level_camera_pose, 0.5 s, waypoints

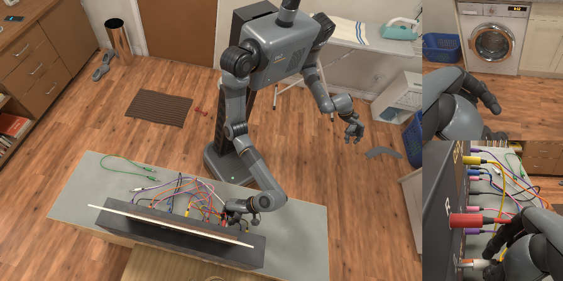R 116 967 205, -19 88 -44, -81 12 58, 0, tips 14 37 123, 25 58 125, 6 44 65, -13 42 58. L 727 909 580, -1 82 -57, -97 -14 -19, 12, tips 17 -27 123, 25 -66 125, 6 -44 75, -13 -40 67. Base. Camera 1076, 4 85 52, 100 -5 0
R529742301481588456419512558000t500500500i500500500m500500500r500500500 L682727395499582443403486481012t500500500i500500500m500500500r500500500 B500500500

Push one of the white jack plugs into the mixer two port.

R529742299481588456419512558000t503506499i499493498m500500504r500499504 L682727395499583444403486481012t500501500m500500499
